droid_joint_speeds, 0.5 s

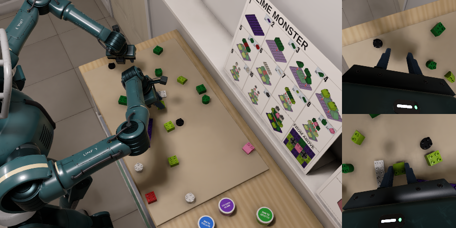R joints 91 0 -106 74 -110 74 92, 552 43 54, 41 -8 -91, -20 -98 -1, 30. L joints 109 41 -125 100 -102 77 119, 514 291 80, 21 36 -91, 86 -50 0, 44. Torso joints 392. Base. Camera 241 -759 1242, 23 51 -83, 89 -45 -4

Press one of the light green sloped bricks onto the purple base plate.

[0.09, 0.28, 0.00, 0.66, 0.01, 0.39, 0.87, 0.83, 0.00, 0.00, 0.00, 0.00, 0.00, 0.00, 0.00, 0.60, 0.000, 0.000, 0.000, 0.000]
